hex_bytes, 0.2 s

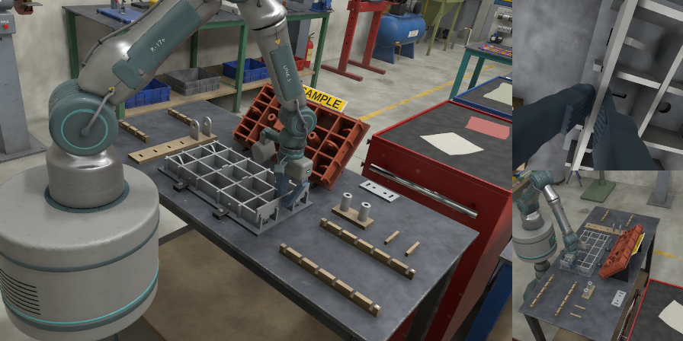R 149 649 1005, 0 100 0, -73 0 68, 6. Base. Camera 692, 6 49 87, 99 -12 0

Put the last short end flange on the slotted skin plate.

8027F885D800800800FFF800800800
